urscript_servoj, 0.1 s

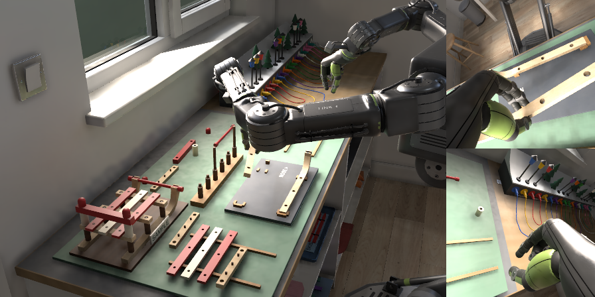R joints 101 48 -97 128 -119 95 -77, 442 -187 186, 0 0 -100, 91 -41 0, 7, tips 15 31 124, 15 62 125, 6 44 74, -10 40 66, -22 39 60. L joints 78 38 -74 79 105 -105 -105, 473 209 125, 16 10 -98, 85 49 19, 13, tips 14 -34 124, 23 -61 125, 6 -61 125, -10 -43 56, -22 -42 51. Torso joints 335. Base. Camera -234 1235 763, 55 -70 -46, -79 -61 -2
servoj([1.7701, 0.8364, -1.6906, 2.2303, -2.0813, 1.6658, -1.3432]) # right
rq_move(236) # right
set_thumb([0.015, 0.031, 0.124]) # right
set_index([0.015, 0.062, 0.125]) # right
set_middle([0.006, 0.044, 0.074]) # right
set_ring([-0.010, 0.040, 0.066]) # right
set_little([-0.022, 0.039, 0.060]) # right
servoj([1.3686, 0.6620, -1.2912, 1.3852, 1.8242, -1.8326, -1.8388]) # left
rq_move(221) # left
set_thumb([0.014, -0.034, 0.124]) # left
set_index([0.023, -0.061, 0.125]) # left
set_middle([0.006, -0.061, 0.125]) # left
set_ring([-0.010, -0.043, 0.056]) # left
set_little([-0.022, -0.042, 0.051]) # left
set_torso([0.335])
set_base([0.000, 0.000, 0.0000])

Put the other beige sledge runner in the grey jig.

servoj([1.7670, 0.8362, -1.6929, 2.2308, -2.0856, 1.6641, -1.3412]) # right
set_thumb([0.015, 0.031, 0.125]) # right
set_index([0.015, 0.063, 0.126]) # right
set_middle([0.006, 0.043, 0.075]) # right
set_little([-0.021, 0.039, 0.059]) # right
servoj([1.3819, 0.6619, -1.3532, 1.4224, 1.8203, -1.8336, -1.9523]) # left
rq_move(255) # left
set_thumb([0.016, -0.053, 0.117]) # left
set_index([0.022, -0.051, 0.122]) # left
set_middle([0.006, -0.052, 0.121]) # left
set_torso([0.337])
set_base([0.000, 0.000, 0.0003])
